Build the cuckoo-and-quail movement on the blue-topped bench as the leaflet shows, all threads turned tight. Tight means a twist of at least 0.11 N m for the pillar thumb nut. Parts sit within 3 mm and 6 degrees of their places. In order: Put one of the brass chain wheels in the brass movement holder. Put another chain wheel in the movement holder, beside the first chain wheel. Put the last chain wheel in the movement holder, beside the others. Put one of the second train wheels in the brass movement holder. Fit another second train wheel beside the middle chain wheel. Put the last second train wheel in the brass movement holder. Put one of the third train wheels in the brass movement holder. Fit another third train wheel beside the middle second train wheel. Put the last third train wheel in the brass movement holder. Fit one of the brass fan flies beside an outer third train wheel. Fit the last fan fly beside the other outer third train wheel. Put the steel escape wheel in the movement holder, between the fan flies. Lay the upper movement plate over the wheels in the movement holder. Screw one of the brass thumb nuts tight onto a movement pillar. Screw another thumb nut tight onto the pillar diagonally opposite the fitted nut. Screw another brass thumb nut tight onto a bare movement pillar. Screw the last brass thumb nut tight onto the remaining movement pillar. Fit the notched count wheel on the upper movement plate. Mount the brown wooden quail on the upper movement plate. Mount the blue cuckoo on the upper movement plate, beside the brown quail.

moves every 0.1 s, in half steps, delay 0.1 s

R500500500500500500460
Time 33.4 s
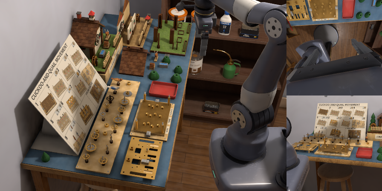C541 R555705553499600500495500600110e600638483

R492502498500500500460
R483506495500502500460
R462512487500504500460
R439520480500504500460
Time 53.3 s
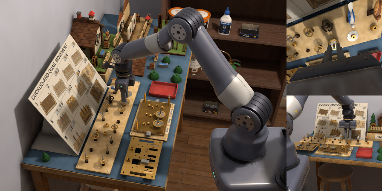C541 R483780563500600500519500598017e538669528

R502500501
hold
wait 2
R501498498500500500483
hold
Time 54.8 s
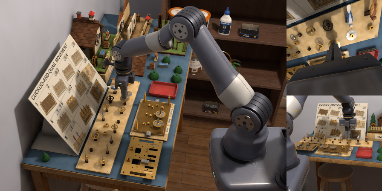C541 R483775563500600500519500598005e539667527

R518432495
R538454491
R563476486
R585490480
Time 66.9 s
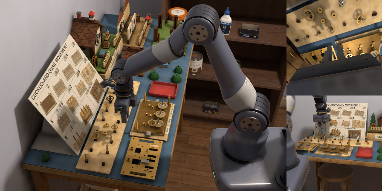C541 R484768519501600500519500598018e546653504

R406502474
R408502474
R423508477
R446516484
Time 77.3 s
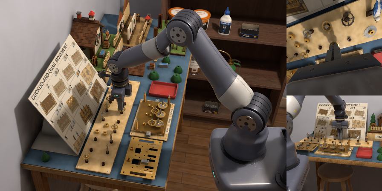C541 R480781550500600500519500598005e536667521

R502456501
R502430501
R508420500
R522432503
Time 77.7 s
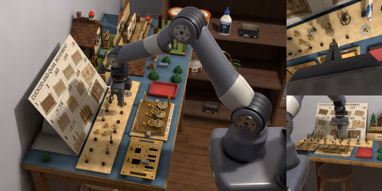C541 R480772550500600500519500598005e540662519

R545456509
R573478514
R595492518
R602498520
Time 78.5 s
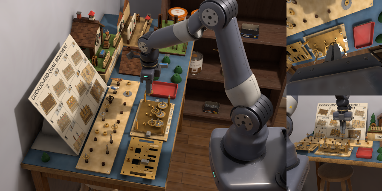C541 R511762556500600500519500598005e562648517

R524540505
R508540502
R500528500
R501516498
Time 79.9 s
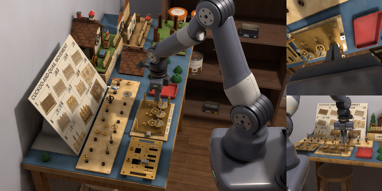C541 R518775557500600500519500598005e559652522

R500512500
R502508501
R500504500
hold
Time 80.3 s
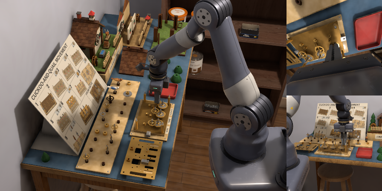C541 R518777557500600500519500598005e557653523

hold
R502498501499500502513
hold
R501500498500500500500
R501500498
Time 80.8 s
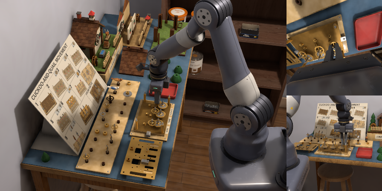C541 R518777557500600500520500598014e558653523

R500498500
R502486501
R501472498
R495458494
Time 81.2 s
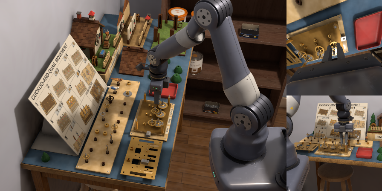C541 R518776557500600500519500598018e558652523

R488454486
R472466467
R455486449
R439498432
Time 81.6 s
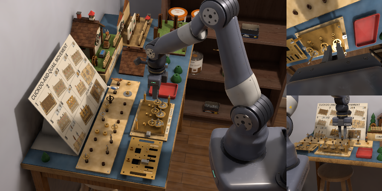C541 R515768554500600500519500598018e561649518

R433502423
R430502420
R430500420
R430500420
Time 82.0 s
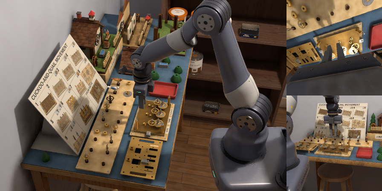C541 R500768538500600500519500598018e554650511

R428502420
R430502420
R429502422
R431500423
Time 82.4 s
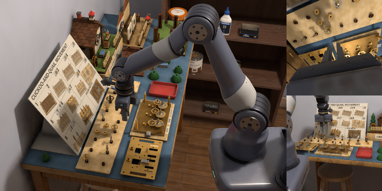C541 R485768520500600500519500598018e545654504

R431500423
R432502421
R431502423
R430500420
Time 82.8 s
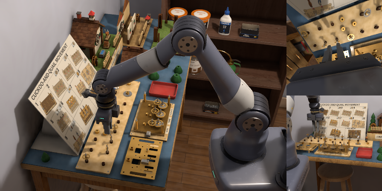C541 R469769503500600500519500598018e536660497

R433502423
R444506437
R459512454
R478526475
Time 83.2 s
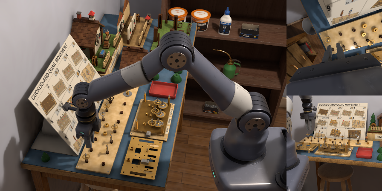C541 R455769487501600500519500598018e527668489

R493540489
R501540498
R502528501
R502518501
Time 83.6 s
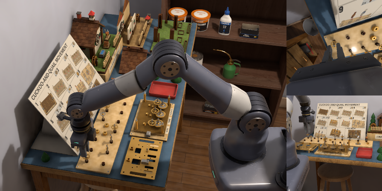C541 R452777483500600500519500598018e523673488

hold
R502500501
hold
hold
R501498502502500501482
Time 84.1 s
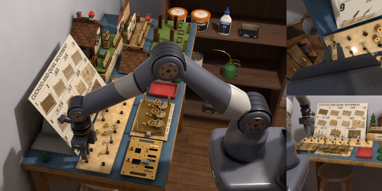C541 R452779483500600499519500598018e522675487

hold
R502498501
hold
hold
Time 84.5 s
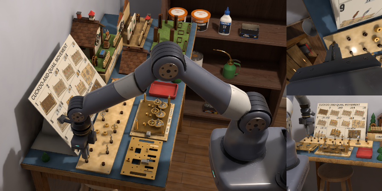C541 R452779483500600500519500598005e522675487

hold
R502492501
R502480501
R502456501
R502432501
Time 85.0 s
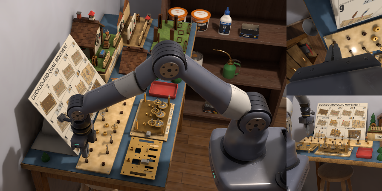C541 R452777483500600500519500598005e523674487

R507424506
R515434513
R534454527
R556476544
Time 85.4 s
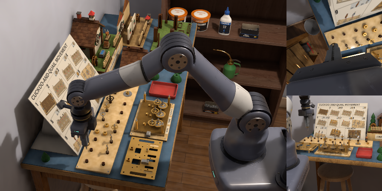C541 R454762485500600500519500598005e528667488

R572490559
R578498565
R584498569
R586498570
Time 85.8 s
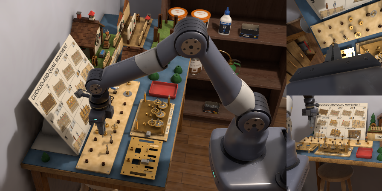C541 R469761498500600500519500598005e538658493

R584498569
R584498569
R584498569
R584498567
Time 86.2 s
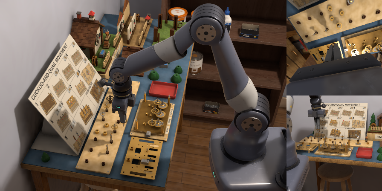C541 R487760513500600500519500598005e550650499

R582498567
R577500563
R564508551
R542522534
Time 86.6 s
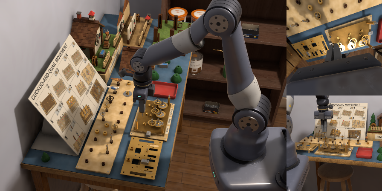C541 R504761527499600500519500598005e561646504

R522534517
R508534507498500499500
R501526502
R500514500500500500500
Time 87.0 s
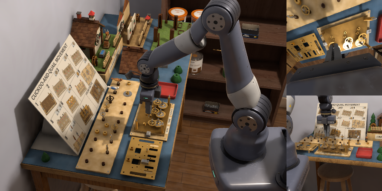C541 R509767530500600500519500598005e560646507

R500506500
hold
hold
hold
R502508499
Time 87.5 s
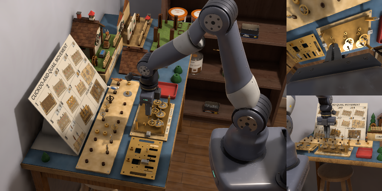C541 R509769530500600500519500598005e559647508

R502518499
R500524500
R500524500
R500520500
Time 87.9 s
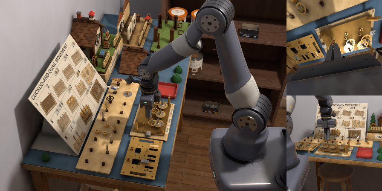C541 R509773530500600500519500598005e557648509

R500516500
R502510501
R502506501
hold
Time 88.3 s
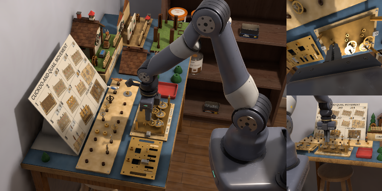C541 R509776530500600500519500598005e554650510

hold
R502500501500500500513
hold
hold
hold
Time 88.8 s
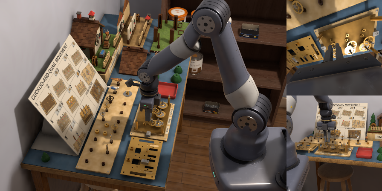C541 R509776530500600500519500598016e554650510

R500494500
R500484500
R498470499
R492458498
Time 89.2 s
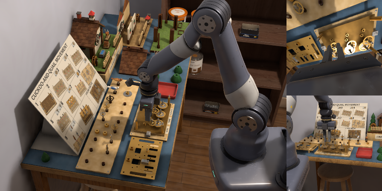C541 R509775530500600500519500598018e555649509

R475464492
R452480487
R430494483
R415500478
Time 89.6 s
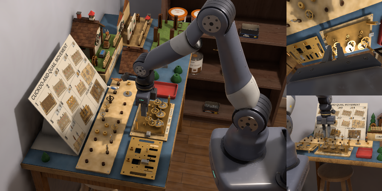C541 R503768529500600500519500598018e556648507

R409504477
R411506477
R422510481
R444516485
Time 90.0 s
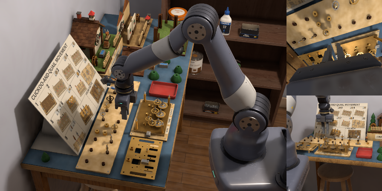C541 R484768524500600500519500598018e545655506

R467526492
R487538496
R498538499
R502530501
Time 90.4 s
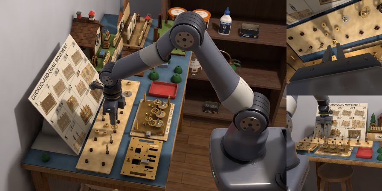C541 R475774522500600500519500598018e537661506

R502518501
R502510501
hold
R502500501
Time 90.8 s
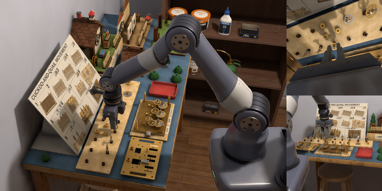C541 R475779522500600500519500598018e534663507

hold
hold
R502498501500500500482
hold
hold
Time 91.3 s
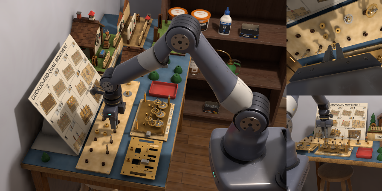C541 R475779522500600500519500598010e534663507

hold
hold
hold
R502492501
R502480501
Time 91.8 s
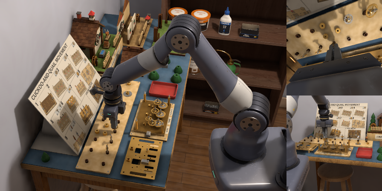C541 R475779522500600500519500598005e534663507

R500456500
R500430500
R508422502
R520434508
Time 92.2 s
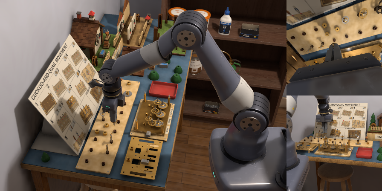C541 R475768522500600500519500598005e539659506

R541456523
R566478537
R584492546
R593498551
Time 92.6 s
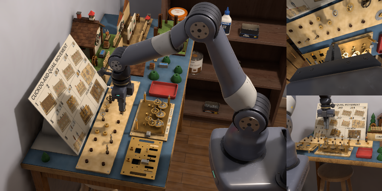C541 R486760528500600500519501598005e548652506

R595498552
R589500550
R577508542
R554522529
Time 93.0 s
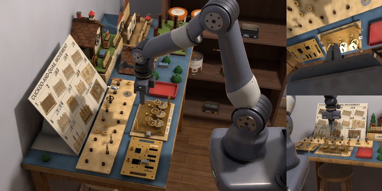C541 R505761539499600500519501598005e560647509

R527532514
R511534505
R504528501
R500516500
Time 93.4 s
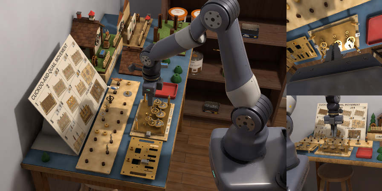C541 R511767542500600500519500598005e561647512

hold
hold
hold
R500508500
R500518500
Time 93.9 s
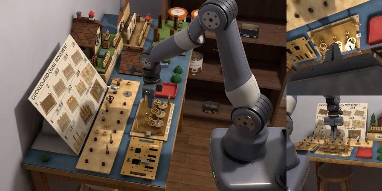C541 R511769542500600500519500598005e559648513

R500524500
R502526499
R502522499
R500516500
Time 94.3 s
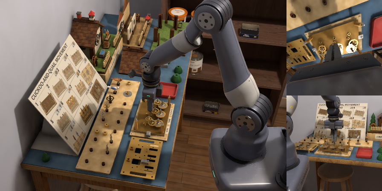C541 R511774542500600500519500598005e556650514

R500510500
R500504500
hold
hold
R500502500500500500513
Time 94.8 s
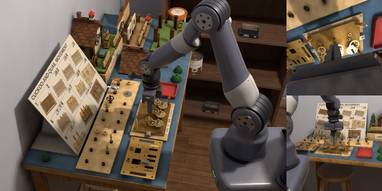C541 R511776542500600500519500598005e555651515

hold
hold
hold
R502492499
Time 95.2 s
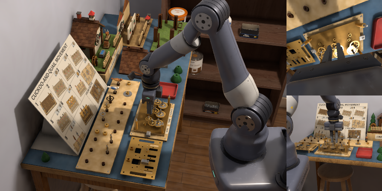C541 R510776542500600500519500598018e554651515

R502482499
R498468501
R491458503
R473464506
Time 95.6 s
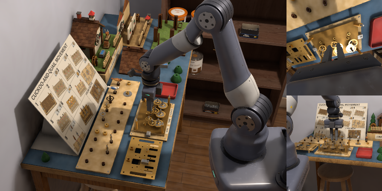C541 R510772542500600500519500598018e557650514

R448480512
R428496518
R412500522
R403502523
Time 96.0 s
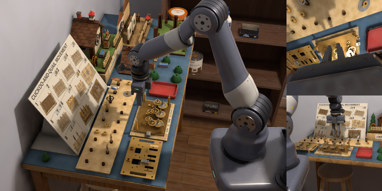C541 R498768545500600500519500598018e553652514

R403504523
R403504523
R408504520
R421506518
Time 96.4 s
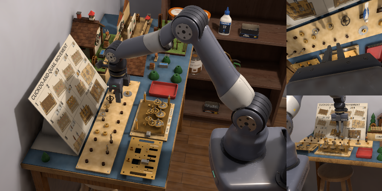C541 R476768550500600500519500598018e540662519

R442514514
R464524510
R486536504
R498538501
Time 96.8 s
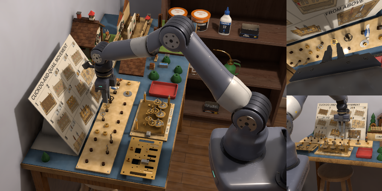C541 R465772552500600500519500598018e531672521

R502532499
R502520499
R502508501
R502502501
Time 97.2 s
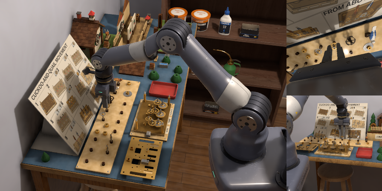C541 R464779552500600500519500598018e529675522

hold
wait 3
R502498499500500500482
hold
hold
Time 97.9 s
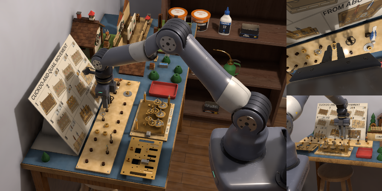C541 R464779552500600500519500598013e529676523

hold
R502500501
hold
R502492501
R502480501
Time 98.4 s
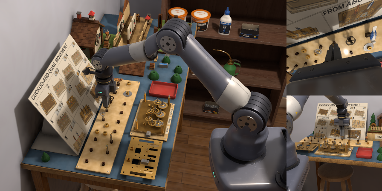C541 R464779552500600500519500598005e529676523

R502458501
R500434500
R506422500
R519434499
